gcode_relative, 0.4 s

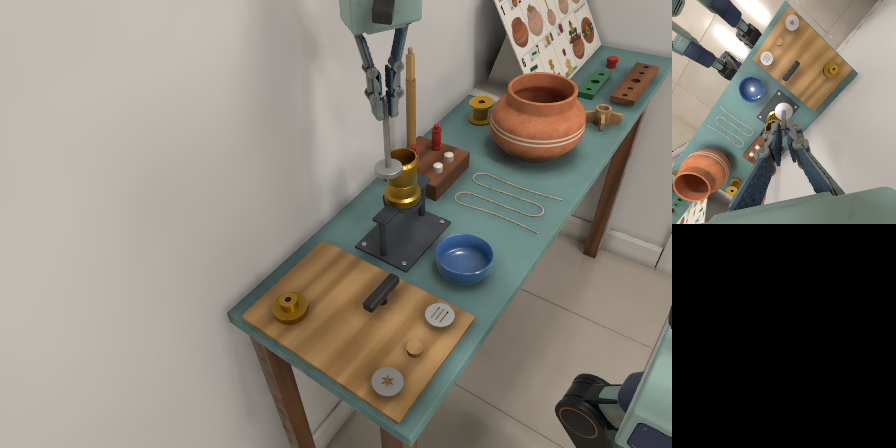R 536 -9 327, 0 0 -100, 58 82 0, 9. Base. Camera 123 541 724, 52 -52 -67, -77 -63 -11

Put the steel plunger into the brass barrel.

G91 G1 X12.7 Y-48.1 Z0.2 A0.3 B0.1 C17.9 S0.0
